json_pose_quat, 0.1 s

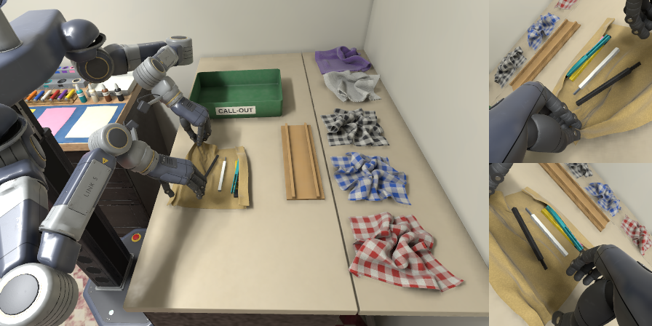R 384 -126 49, 0 0 -100, 97 25 0, 54, tips 15 12 125, 21 81 125, 4 81 125, -13 82 122, -28 84 109. L 392 72 51, 0 1 -100, -96 26 0, 0, tips 14 -40 125, 21 -51 126, 2 -50 125, -13 -47 122, -28 -49 109. Base. Camera 602 -637 641, -7 71 -70, 100 4 -7
{"right": {"position": [0.384, -0.126, 0.049], "rotation": [0.001, -0.612, -0.791, 0.000], "gripper": 0.054, "thumb": [0.015, 0.012, 0.125], "index": [0.021, 0.081, 0.125], "middle": [0.004, 0.081, 0.125], "ring": [-0.013, 0.082, 0.122], "little": [-0.028, 0.084, 0.109]}, "left": {"position": [0.392, 0.072, 0.051], "rotation": [0.000, -0.607, 0.795, 0.003], "gripper": 0.000, "thumb": [0.014, -0.040, 0.125], "index": [0.021, -0.051, 0.126], "middle": [0.002, -0.050, 0.125], "ring": [-0.013, -0.047, 0.122], "little": [-0.028, -0.049, 0.109]}, "base": [0.000, 0.000, 0.000]}

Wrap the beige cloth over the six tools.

{"right": {"position": [0.380, -0.123, 0.045], "rotation": [0.002, -0.615, -0.788, 0.000], "gripper": 0.055, "ring": [-0.012, 0.082, 0.122]}, "left": {"thumb": [0.021, -0.081, 0.102], "index": [0.018, -0.027, 0.114], "middle": [0.005, -0.040, 0.120], "ring": [-0.013, -0.048, 0.122]}}
